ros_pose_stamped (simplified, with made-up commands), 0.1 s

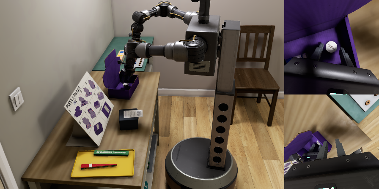R 590 -248 195, 17 14 -98, -47 -86 -20, 26. L 606 -77 49, 30 -17 -94, -48 -87 0, 52. Base. Camera -65 1679 1015, 26 -82 -50, -96 -27 -5
right_pose: {position: {x: 0.5899, y: -0.2482, z: 0.1952}, orientation: {x: -0.962, y: 0.252, z: -0.064, w: 0.088}}
right_gripper: {position: 0.0257}
left_pose: {position: {x: 0.6058, y: -0.0769, z: 0.0494}, orientation: {x: 0.953, y: -0.247, z: 0.170, w: 0.043}}
left_gripper: {position: 0.0522}
base: {forward: 0.0000, left: 0.0000, turn_left: 0.000}

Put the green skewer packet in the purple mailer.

right_pose: {position: {x: 0.5896, y: -0.2480, z: 0.1955}, orientation: {x: -0.962, y: 0.252, z: -0.064, w: 0.088}}
left_pose: {position: {x: 0.6022, y: -0.0605, z: 0.0983}, orientation: {x: 0.956, y: -0.238, z: 0.167, w: 0.043}}
left_gripper: {position: 0.0422}
base: {forward: -0.0001, left: 0.0000, turn_left: 0.000}
